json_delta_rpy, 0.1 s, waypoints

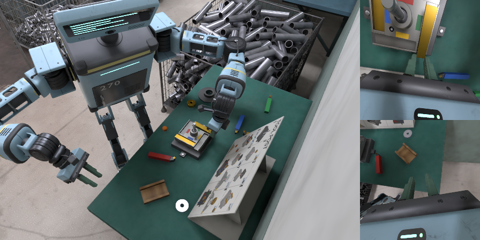R 503 -259 150, 45 47 -76, 72 -70 0, 28. L 491 271 66, -12 -4 -99, -45 89 2, 20. Base. Camera 1042 -206 1003, -56 31 -76, 49 87 -1

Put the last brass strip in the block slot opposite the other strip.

{"right": {"position": {"x": -0.3, "y": 0.8, "z": -0.3}, "rotation": {"roll": -0.1, "pitch": 0.0, "yaw": -0.5}}, "left": {"position": {"x": -0.6, "y": -0.4, "z": -5.6}, "grip": 0.00}, "base": {"forward": -0.2, "left": 0.0, "turn_left": 0.0}}
